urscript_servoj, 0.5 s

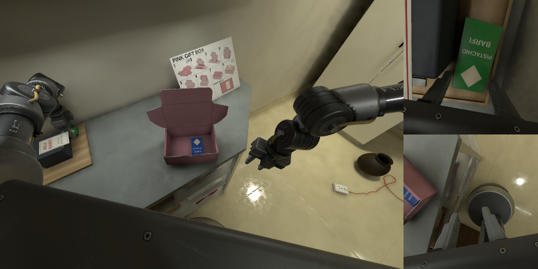R joints 101 26 -113 133 -59 -10 23, 388 -127 144, 4 21 -98, -19 -96 -21, 40. L joints 77 50 -139 20 -53 43 30, 450 765 30, -6 9 -99, 77 63 1, 66. Torso joints 825. Base. Head 11 54. Camera 121 15 651, 57 12 -81, 20 -98 0
servoj([1.7551, 0.4588, -1.9650, 2.3187, -1.0332, -0.1737, 0.4084]) # right
rq_move(163) # right
servoj([1.3362, 0.8729, -2.4296, 0.3565, -0.9234, 0.7495, 0.5254]) # left
rq_move(103) # left
set_torso([0.825])
set_base([0.000, 0.000, 0.0000])
set_head([0.1999, 0.9483])

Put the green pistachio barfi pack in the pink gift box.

servoj([1.3369, 0.8787, -2.4086, 0.3681, -0.9337, 0.7277, 0.5163]) # left
rq_move(196) # left
set_base([0.000, 0.000, 0.0002])
set_head([0.1976, 0.9476])
